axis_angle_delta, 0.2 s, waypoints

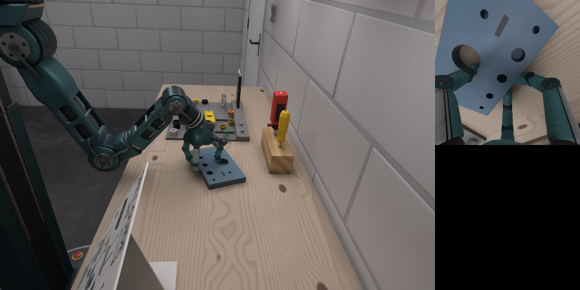R 490 44 15, 0 0 -100, -93 -38 0, 56, tips 0 -64 152, 20 12 149, -19 11 147. Base. Camera 514 -732 547, 4 86 -51, 100 -2 4

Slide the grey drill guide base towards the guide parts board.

position: 1.0 -0.2 0.1; rotation: 0.35 -0.10 0.93 1.3; gripper: 7.5; thumb: 0.0 -0.8 0.0; index: 1.6 0.9 0.2; middle: -1.6 0.9 0.3
base: 0.0 0.0 0.0
